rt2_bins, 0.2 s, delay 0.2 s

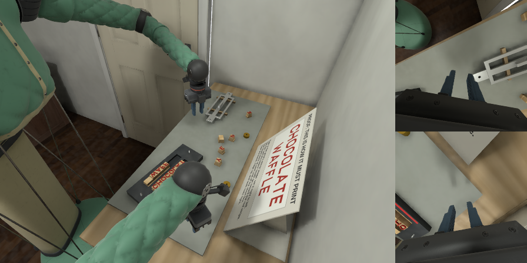R 674 -250 84, 0 0 -100, 55 -84 0, 28. L 663 281 83, 0 0 -100, 88 48 0, 28. Base. Camera 697 -542 709, -3 74 -67, 100 5 1

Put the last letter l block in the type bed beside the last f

0 128 128 128 128 128 128 190 135 174 128 128 128 175 190 128 128 128
